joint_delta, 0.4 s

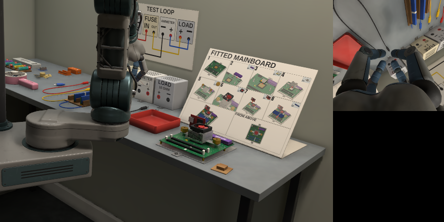R joints 26 -86 -21 129 6 44 20, 403 211 151, 29 36 -89, 75 49 45, 26, tips 0 -23 158, 22 0 158, 0 22 158, -23 0 158. Torso joints 489. Base. Camera -235 -1089 469, 50 81 -29, 86 -50 9

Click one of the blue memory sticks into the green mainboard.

R323580696267450701424501t500500499i500500499m500500500r500500499 B500500500
